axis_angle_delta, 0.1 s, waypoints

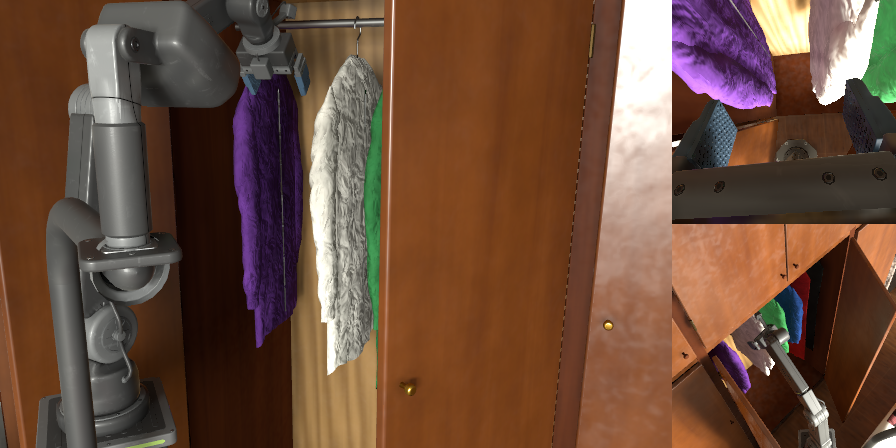R 373 247 1400, 45 53 -72, 76 -65 0, 94. Camera -9 -923 1417, 38 89 -24, 92 -39 0

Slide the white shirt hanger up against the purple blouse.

position: 5.7 -4.8 -0.3; rotation: 0.00 -0.12 -0.99 3.9
